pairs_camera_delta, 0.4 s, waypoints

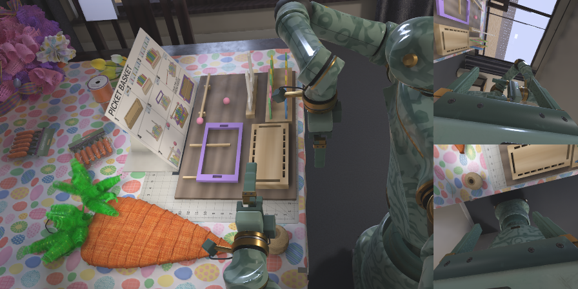R 233 -6 944, 17 65 74, 11 -76 64, 110. L 79 87 860, 12 -76 64, -18 -65 -74, 110. Base. Camera 1011, -16 -65 -74

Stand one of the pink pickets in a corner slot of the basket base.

R: position x=-12 y=-40 z=+44 rotation rx=+2.4 ry=+9.4 rz=+10.6 grip=-48
